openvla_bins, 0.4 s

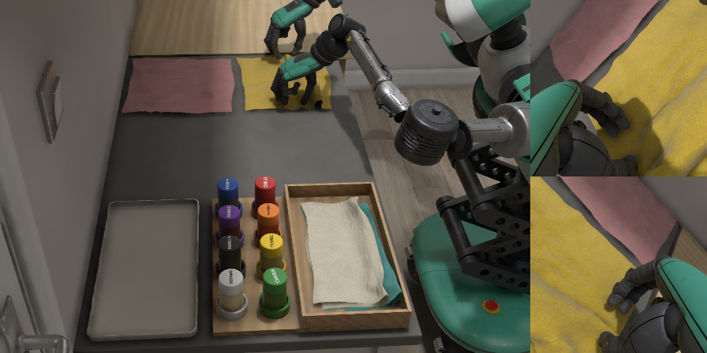R 53 -315 1716, -3 78 62, -97 13 -21, 28, tips 15 25 124, 24 68 125, 6 68 125, -10 40 66, -21 39 60. L 69 -182 1580, -3 78 63, 98 14 -13, 27, tips 15 -26 124, 24 -68 125, 6 -68 126, -10 -40 66, -21 -39 60. Base. Camera 863, 1 -78 -63

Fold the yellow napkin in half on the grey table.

128 135 133 127 127 129 74 128 128 128 128 128 128 128 128 128 128 128 128 128 128 128 128 128 128 128 128 128 70 128 128 128 128 128 128 128 128 128 128 128 128 128 128 128 128 128 128
